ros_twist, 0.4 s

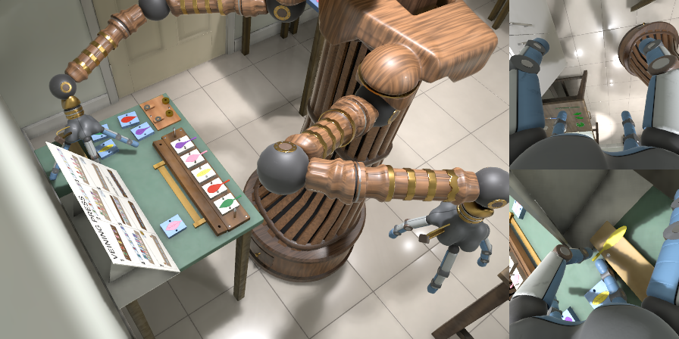R 806 -218 39, -2 59 -81, 2 -81 -59, 15, tips 0 -17 179, 146 0 157, 0 17 179, -146 0 158. L 148 626 345, 0 0 -100, 68 -74 0, 195, tips 0 110 179, 110 0 179, 0 -110 179, -110 0 179. Camera 831 804 1383, -31 -47 -83, -88 48 6

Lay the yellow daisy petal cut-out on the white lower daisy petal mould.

right_twist: {linear: {x: 0.000, y: 0.001, z: -0.002}, angular: {x: 0.00, y: 0.00, z: 0.00}}
right_gripper: {position: 0.004}
right_thumb: {thumb_x: 0.000, thumb_y: 0.015, thumb_z: 0.000}
right_index: {index_x: 0.000, index_y: 0.000, index_z: 0.000}
right_middle: {middle_x: 0.000, middle_y: -0.012, middle_z: 0.000}
right_ring: {ring_x: 0.000, ring_y: 0.000, ring_z: 0.000}
left_twist: {linear: {x: -0.001, y: 0.000, z: 0.000}, angular: {x: 0.00, y: 0.00, z: 0.00}}
left_gripper: {position: 0.195}
left_thumb: {thumb_x: 0.000, thumb_y: 0.000, thumb_z: 0.000}
left_index: {index_x: 0.000, index_y: 0.000, index_z: 0.000}
left_middle: {middle_x: 0.000, middle_y: 0.000, middle_z: 0.000}
left_ring: {ring_x: 0.000, ring_y: 0.000, ring_z: 0.000}
